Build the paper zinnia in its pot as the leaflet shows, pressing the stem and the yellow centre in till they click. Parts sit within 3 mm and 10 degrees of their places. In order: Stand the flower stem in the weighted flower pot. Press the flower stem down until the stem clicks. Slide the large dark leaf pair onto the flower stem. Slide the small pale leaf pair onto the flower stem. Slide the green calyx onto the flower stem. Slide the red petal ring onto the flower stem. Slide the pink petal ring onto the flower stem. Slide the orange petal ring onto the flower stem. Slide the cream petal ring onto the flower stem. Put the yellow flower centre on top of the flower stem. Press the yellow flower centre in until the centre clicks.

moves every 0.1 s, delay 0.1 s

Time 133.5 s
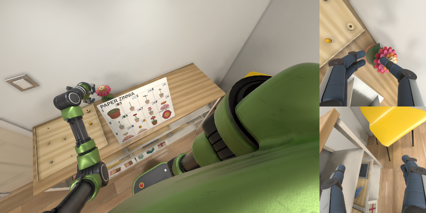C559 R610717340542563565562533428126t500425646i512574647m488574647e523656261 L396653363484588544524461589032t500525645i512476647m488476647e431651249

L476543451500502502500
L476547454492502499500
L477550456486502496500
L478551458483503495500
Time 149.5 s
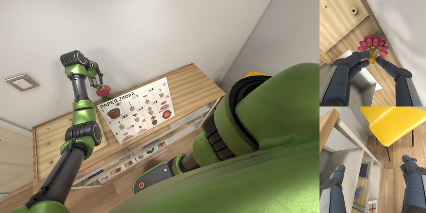C559 R610717340542563565562533428126t500425646i512574647m488574647e523656261 L404648381498600496516504599014t500516645i512484646m488486646e425621287

L500505498501500498500
L500507498
L499507498
L500507498
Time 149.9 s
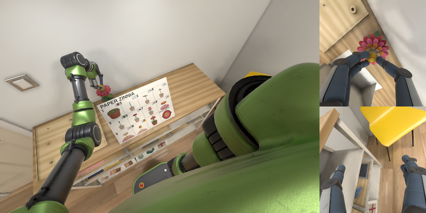C559 R610717340542563565562533428126t500425646i512574647m488574647e523656261 L404649381499600497517503599014t500516645i512484646m488486646e424622287

L500507498
hold
hold
hold
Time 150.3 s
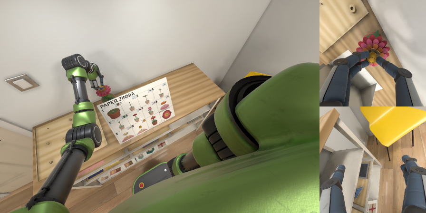C559 R610717340542563565562533428126t500425646i512574647m488574647e523656261 L404652381499600497517503599014t500516645i512484646m488486646e425622286

hold
hold
Lt500499500i500501500m500501500
Lt500499500i500499500m500500501
Lt500502500i500498500m500498500
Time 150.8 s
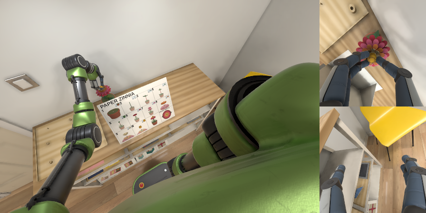C559 R610717340542563565562533428126t500425646i512574647m488574647e523656261 L404652381499600497517503599014t500516645i512484646m488486646e425623286

Lt500503500i500497500m500497500
Lt500503500i500497500m500497499
Li500499500
Lt500502500i500499500m500497500
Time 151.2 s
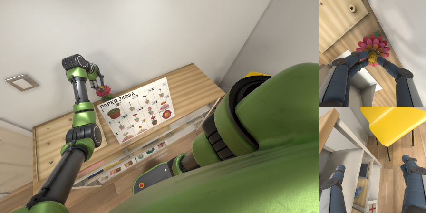C559 R610717340542563565562533428126t500425646i512574647m488574647e523656261 L404652381499600497517503599019t500519645i512482646m488483647e425623286

hold
hold
Lt500501500
Li500499500
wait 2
L500492499
L499486498
L498483492
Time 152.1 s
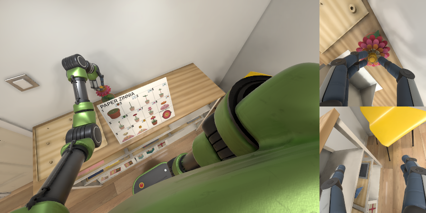C559 R610717340542563565562533428126t500425646i512574647m488574647e523656261 L404652381499600497517503599024t500521645i512480646m488481646e425623286

L497486484
L497493480
L497499480
L498504485
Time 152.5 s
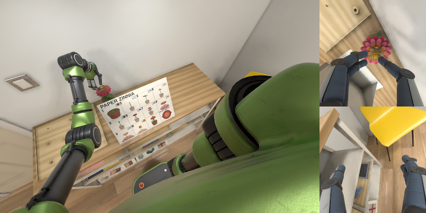C559 R610717340542563565562533428126t500425646i512574647m488574647e523656261 L404648378499600497516503599024t500521645i512480646m488481646e424624285

L499507491
L500510496
L500511498
L500514498
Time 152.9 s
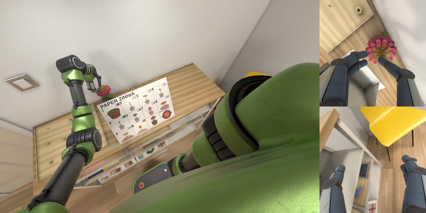C559 R610717340542563565562533428126t500425646i512574647m488574647e523656261 L403649375499600498517502599023t500521645i512480646m488481646e424626283

L499515498
Lt500504502
Lt500506503
L500504500t500509504
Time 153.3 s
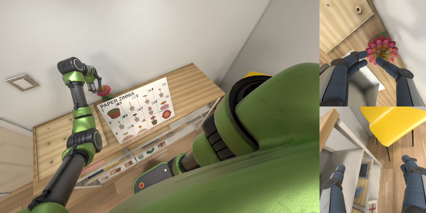C559 R610717341542563565562533429126t500425646i512574647m488574647e523656261 L403651375499600498517502599017t500515643i512480646m488481646e424627282

L500494500t500510503
L501486501t500509503
L502482502t500508502
L503484509
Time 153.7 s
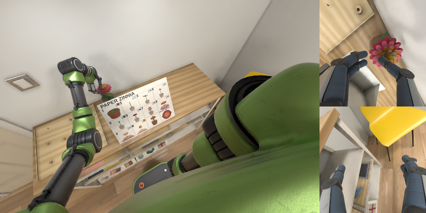C559 R610717340542563565562532428126t500425646i512574647m488574647e523656261 L403651375499600497517503599025t500522646i512480646m488481646e424627282

L503491515
L503501518t500501500
L503508516t500496498
L502513510t500495498
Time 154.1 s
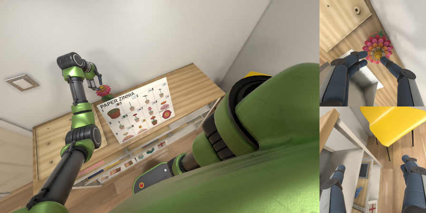C559 R610717340542563565562533429126t500425646i512574647m488574647e523656261 L404647378499600497516503599029t500526647i512480646m488481646e424623286

L501514505t500496499
L500510501
hold
hold
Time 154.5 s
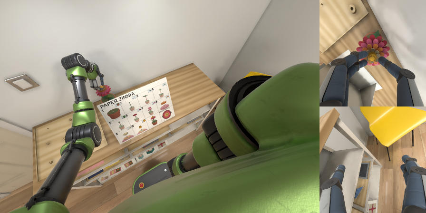C559 R610717340542563565562533428126t500425646i512574647m488574647e523656261 L404651381499600497517503599025t500522645i512480646m488481646e425622286

hold
hold
hold
Lt500495500i500504500m500505500
hold
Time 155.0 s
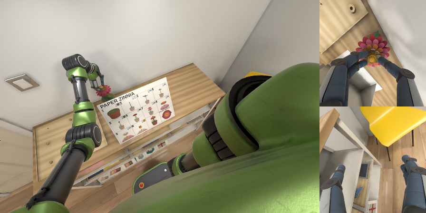C559 R610717340542563565562533428126t500425646i512574647m488574647e523656261 L404652381499600497517503599024t500521646i512480646m488481646e425622286

Lt500495500i500504500
Lt500498500i500501500m500501500
Lt500495498i500502499m500503499
Lt500494498i500503499
Lt500495498
Lt500496499m500504499
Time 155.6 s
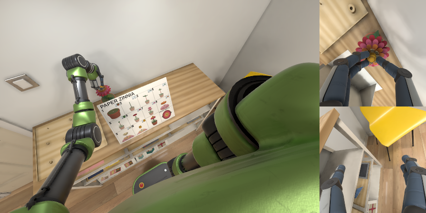C559 R610717340542563565562533428126t500425646i512574647m488574647e523656261 L404652381499600497517503599013t500515645i512485646m488485646e425622286

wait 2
L500497498t500495498i500503499
L500495498
hold
L500495498
hold
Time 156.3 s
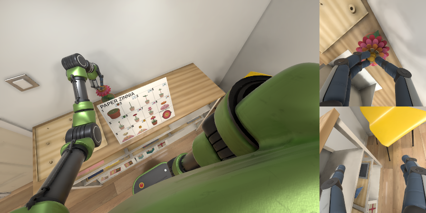C559 R610717340542563565562533428126t500425646i512574647m488574647e523656261 L404651381499600497517503599010t500514645i512486645m488487646e425622286

Li500501500
Lt500504502i500498502m500497501
Li500498502
Lt500505502
hold
Lt500501500
Lt500499500
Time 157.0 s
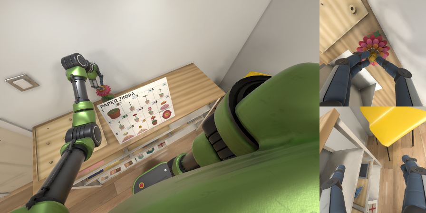C559 R610717340542563565562533428126t500425646i512574647m488574647e523656261 L404651381499600497517503599014t500516646i512485647m488486646e425622286

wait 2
L500492498t500508500i500492500m500491500
L500483498501500500500t500513500i500487500m500486500
L498473494503500500500
L496467488505500501500
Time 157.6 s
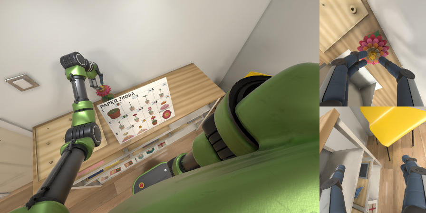C559 R610717340542563565562533428126t500425646i512574647m488574647e523656261 L404648381499600497517503599031t500525646i512477647m488477646e424622287

L491469475511500502500
L487474463516500504500
L484480452521500505500
L482483447523500506500
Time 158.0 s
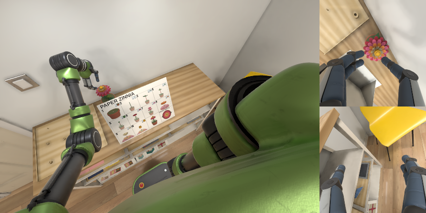C559 R610717340542563565562533428126t500425646i512574647m488574647e523656260 L402640374497600509517491598040t500529646i512473647m488472646e424627282

L482485445524500506500
L481486444524500506500
L482486446523500506500
L484487450522500506500
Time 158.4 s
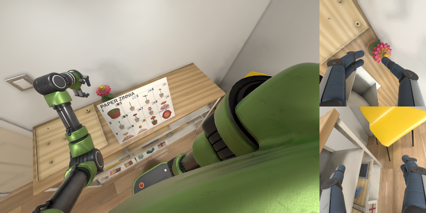C559 R610717340542563565562533429126t500425646i512574647m488574647e523656261 L396635359491593534518468593040t500529646i512472647m488472646e424642265

L487489459518500505500
L491492470514500503500
L494495482
L497498491504500501500
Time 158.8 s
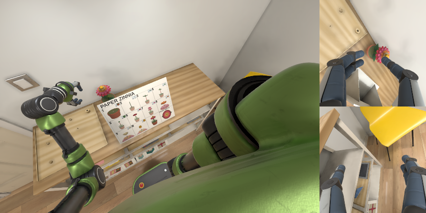C559 R610716340542563565562533429126t500425646i512574647m488574647e523656261 L391631347486585552520451585040t500529646i512472647m488472646e427650249

L499499496
hold
hold
hold
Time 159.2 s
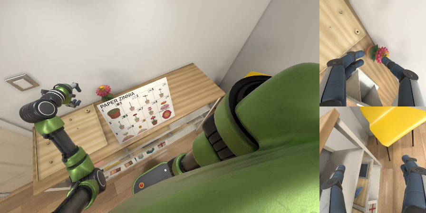C559 R610717340542563565562533428126t500425646i512574647m488574647e523656261 L391631346486583553520450584040t500529646i512472647m488472646e427651246

hold
hold
hold
hold
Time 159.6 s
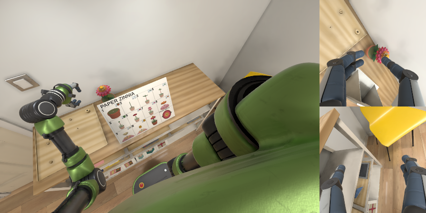C559 R610717340542563565562533429126t500425646i512574647m488574647e523656261 L391631346486583553520450584040t500529646i512472647m488472646e427651246

hold
hold
hold
hold
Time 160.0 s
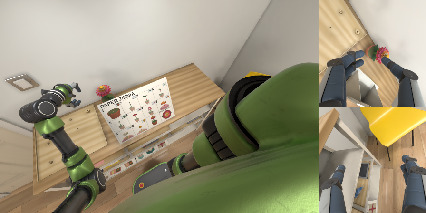C559 R610717340542563565562533428126t500425646i512574647m488574647e523656261 L391631346486583553520450584040t500529646i512472647m488472646e427651246

done
